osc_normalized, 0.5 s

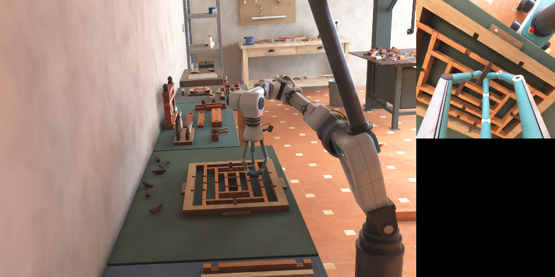R 424 -236 57, 0 -4 -100, -1 100 -4, 5, tips 0 -15 199, 5 4 197, -5 4 197. Base. Camera 548 1380 710, 3 -96 -29, -100 -1 -6

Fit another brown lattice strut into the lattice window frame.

[0.000, 0.035, -0.032, -0.007, 0.117, 0.013, 0.80, 0.000, 0.000, 0.000, 0.000, 0.000, 0.000, 0.000, 0.000, 0.000, 0.000, 0.000, 0.000]
